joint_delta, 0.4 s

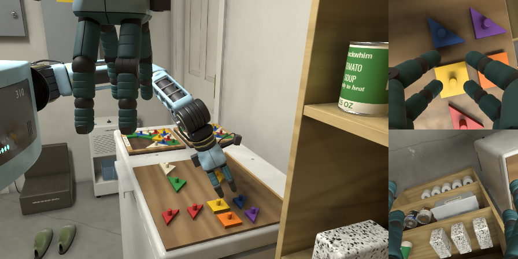R joints -17 137 46 90 136 -105 -57, 406 -268 398, 0 0 -100, 0 100 0, 112, tips 19 -66 131, 19 66 131, -19 66 131, -19 -66 131. L joints 99 29 -109 92 -107 67 -15, 586 115 75, 42 5 -91, 11 -99 0, 24, tips 19 20 131, 19 -20 131, -19 -20 131, -19 20 131. Torso joints 682. Base. Camera 474 -575 473, 4 95 -32, 100 -3 2

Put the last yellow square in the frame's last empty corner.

L485499491500483487511501t500500500i500500500m500500500r500500500 B500500500
